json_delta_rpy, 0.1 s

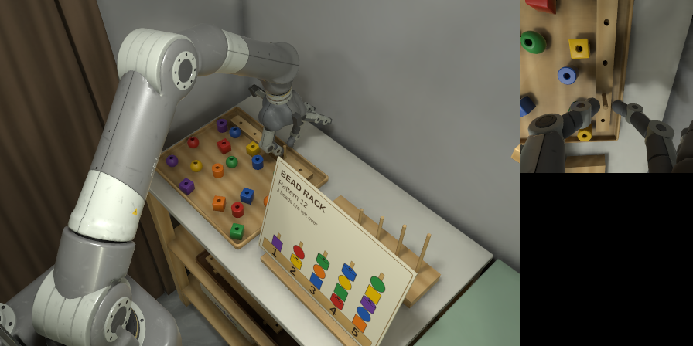R 705 149 72, 8 -1 -100, 99 -12 8, 18, tips 0 -22 176, 30 124 157, 0 19 178, -30 125 157. Base. Camera -20 -485 1116, 45 45 -77, 67 -74 -5

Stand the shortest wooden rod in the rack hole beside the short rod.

{"arm": {"position": {"x": 0.2, "y": -0.4, "z": -1.7}, "grip": 0.06, "thumb": {"thumb_x": 0.0, "thumb_y": 1.0, "thumb_z": 0.0}, "middle": {"middle_x": 0.0, "middle_y": -1.3, "middle_z": 0.0}}}
